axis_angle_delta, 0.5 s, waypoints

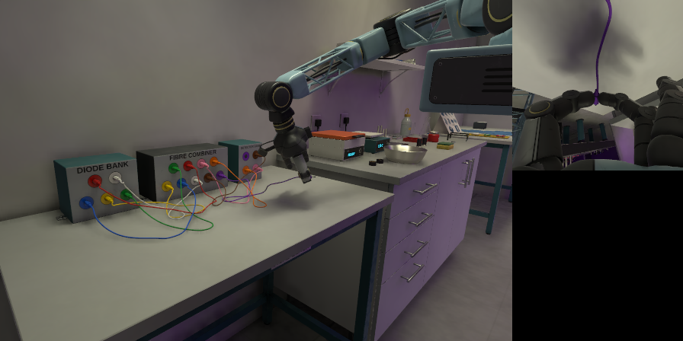R 554 -117 84, -14 -45 -88, 70 -68 23, 4, tips 0 -17 158, 30 106 170, 0 11 161, -30 106 170. Camera 68 702 330, 62 -74 -24, -76 -65 2

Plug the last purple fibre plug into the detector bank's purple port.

position: 3.6 -9.0 1.6; rotation: -0.15 -0.30 0.94 33.7; gripper: 0.0; thumb: 0.0 1.5 -0.9; index: 0.0 -0.1 0.0; middle: 0.0 -2.3 -1.6; ring: 0.0 0.0 0.0
